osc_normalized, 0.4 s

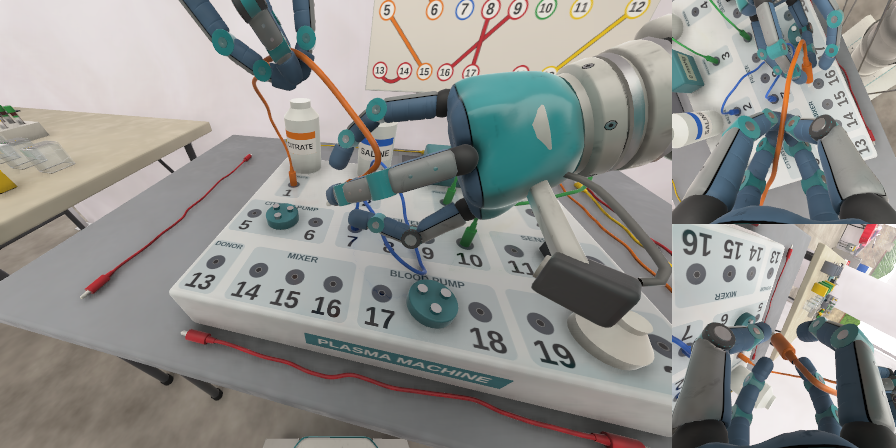R 318 -14 956, 22 87 -45, 49 30 82, 34, tips 0 -23 123, 23 0 123, 0 24 123, -23 0 123. L 366 35 1033, -12 -49 -86, -98 -6 16, 0, tips 0 4 122, 5 0 123, 0 -5 122, -5 0 123. Base. Head 0 41. Camera 161 0 1054, 75 0 -66, 0 -100 0

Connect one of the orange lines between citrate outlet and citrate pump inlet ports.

[0.000, 0.000, 0.000, 0.000, 0.000, 0.000, 0.58, 0.000, 0.033, 0.003, -0.032, 0.000, 0.000, 0.000, -0.034, -0.001, 0.027, 0.000, -0.001, 0.000, 0.000, 0.000, 0.000, 0.000, 0.000, 1.00, 0.000, 0.000, 0.000, 0.000, 0.000, 0.000, 0.000, 0.000, 0.000, 0.000, 0.000, 0.000, 0.000, 0.000, 0.000, 0.000, 0.000]
